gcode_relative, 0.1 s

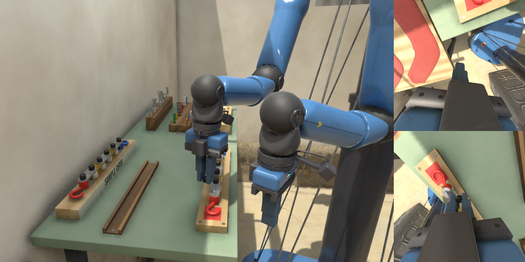R 425 140 78, 0 0 -100, 81 -59 0, 15. L 319 316 78, 0 0 -100, -69 -73 0, 0. Base. Camera 522 777 452, -11 -93 -36, -99 11 1

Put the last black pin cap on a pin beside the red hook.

T1 G91 G1 X-4.7 Y7.1 Z-1.1 A0.0 B-0.1 C-0.6 S0.0
